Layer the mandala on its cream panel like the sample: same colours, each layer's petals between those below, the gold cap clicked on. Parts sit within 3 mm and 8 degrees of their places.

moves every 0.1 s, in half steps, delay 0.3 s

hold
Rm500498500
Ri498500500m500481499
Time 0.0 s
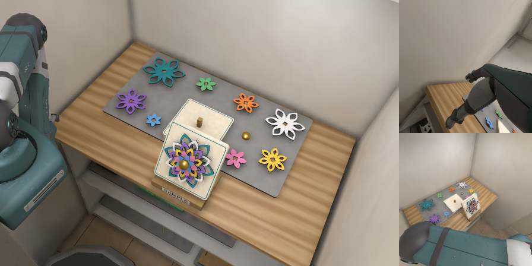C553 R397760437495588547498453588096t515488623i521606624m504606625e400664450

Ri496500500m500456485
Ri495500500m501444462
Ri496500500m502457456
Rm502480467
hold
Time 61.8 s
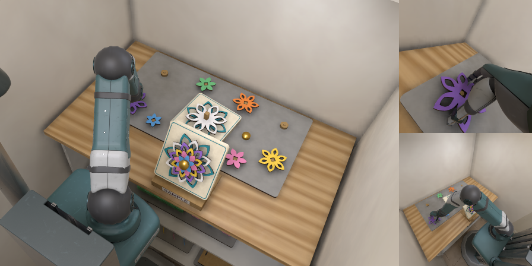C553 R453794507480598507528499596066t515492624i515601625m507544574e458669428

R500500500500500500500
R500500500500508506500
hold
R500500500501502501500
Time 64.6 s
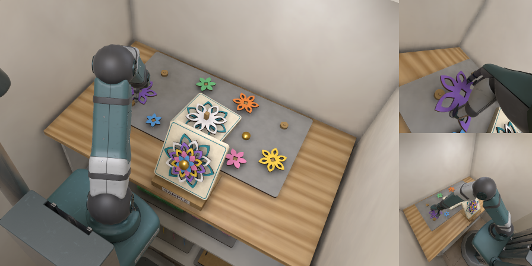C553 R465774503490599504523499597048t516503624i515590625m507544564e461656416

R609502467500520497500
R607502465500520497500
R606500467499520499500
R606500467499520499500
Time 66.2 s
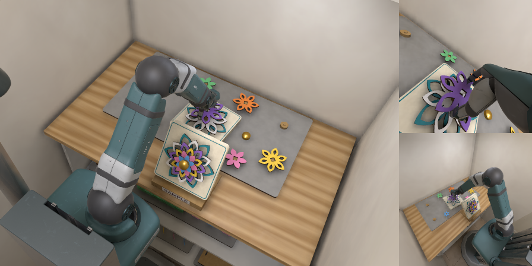C553 R527777484495600505560499580048t515504624i515589625m507545563e486657408

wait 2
R500508500
R501516501
R501518501
R500516500501500499500
R499518499
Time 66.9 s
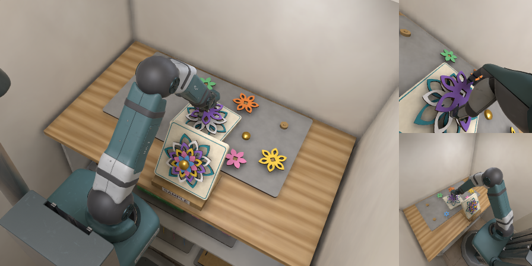C553 R527778484495600505560499580048t515504624i515589625m507545563e486657409

R500520500
R500524500
R500526500
R500516500
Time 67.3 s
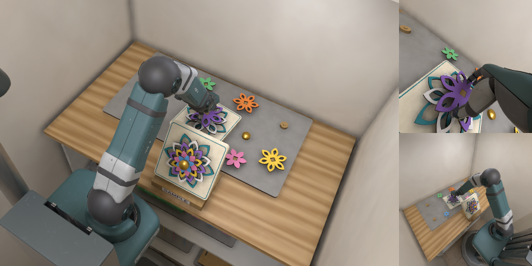C553 R527782484495600506560498580048t515504624i515589625m507545563e487659411

hold
hold
Ri501489500
Rt500507501i500493501m500499502
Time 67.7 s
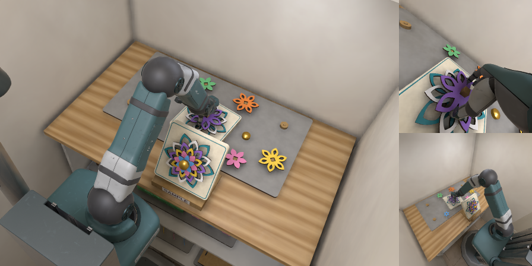C553 R527786484495600506560498580048t515504624i515589625m507545563e489662413

Rt500499501i500502501m500499506
Rt500493500i500508500m500499510
Rt500492500i500508500m500499509
Rt500493499i500508499
Rt500497499
R500500503i501500500
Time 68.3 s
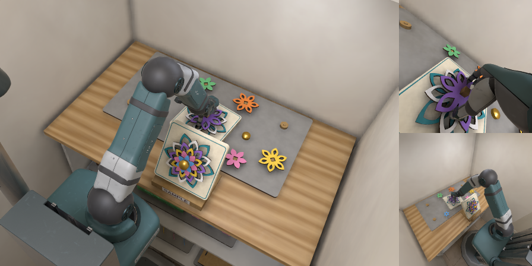C553 R527786484495600506560498580051t515501625i515592626m507544568e489662413

Rt500501500i500499500
Ri500498500
hold
hold
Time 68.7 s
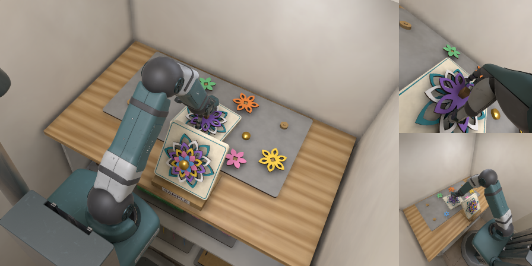C553 R527786485495600506560498580061t515495624i515599625m507543574e489662413

R500498500
R500492500
R500476500
R503462497
R520450486499502499500
R539450472497504497500
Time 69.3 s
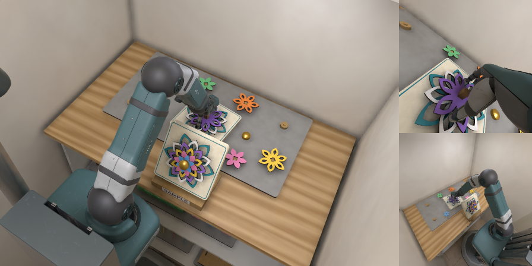C553 R527785485495600506560498580059t515496624i515597625m507543574e488662413

R564468454496508496500
R580490442495510494500
R588502436495510494500
R591506436493510493500
